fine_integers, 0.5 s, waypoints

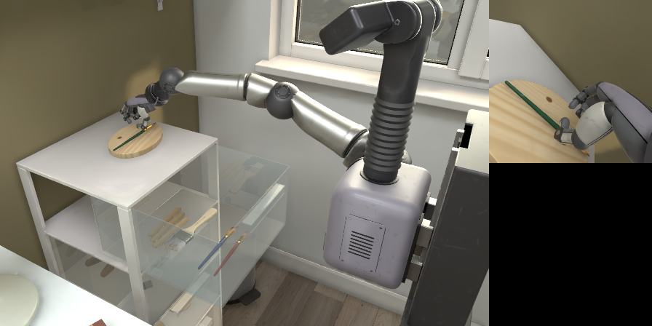R 753 -108 264, 21 7 -97, 98 2 21, 10, tips 14 23 91, 14 56 92, 5 36 62, -8 33 56. Camera -49 700 802, 41 -75 -51, -87 -49 1
75339,-10765,26400,21042,21718,3026,988,1410,2339,9055,1437,5558,9171,548,3616,6221,-841,3344,5561

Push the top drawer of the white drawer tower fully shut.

69522,-9381,27896,21503,22181,1968,4570,1325,-82,10358,1330,8543,10487,548,3622,6237,-841,3346,5490
